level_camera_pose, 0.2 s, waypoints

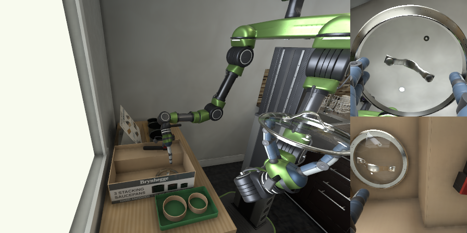R -24 635 840, 6 100 3, -28 -1 96, 126, tips 0 -69 146, 12 93 137, -12 91 137. L 293 178 321, 0 -100 0, 61 0 -79, 122, tips 0 72 147, 12 -67 149, -12 -68 149. Base. Camera 768, 1 40 92, 100 -3 0
R494659460506600503472499596126t500500500i500500500m500500500 L573545330500400500561500421122t500500500i500500500m500500500 B500500500

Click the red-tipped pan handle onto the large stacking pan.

R494656460506600502472500596126i500497501m500497503 L573544330500400500561500421126t500527484i500477489m500477489
